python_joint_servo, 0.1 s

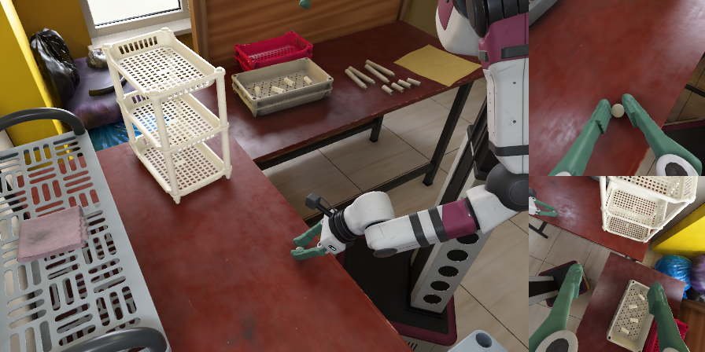R joints 41 33 106 -117 112 -15, 460 -148 394, 29 41 -86, 81 -59 -1, 100. L joints -24 26 82 -133 21 -23, 311 339 20, 65 3 -76, 4 -100 0, 18. Torso joints 861. Camera 251 887 763, 19 -70 -69, -97 -26 0
right.servo_j([0.721, 0.576, 1.856, -2.047, 1.961, -0.259])
right.gripper.move(0.100)
left.servo_j([-0.420, 0.449, 1.430, -2.329, 0.364, -0.409])
left.gripper.move(0.018)
torso.move(0.861)

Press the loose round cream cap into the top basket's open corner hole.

left.gripper.move(0.015)
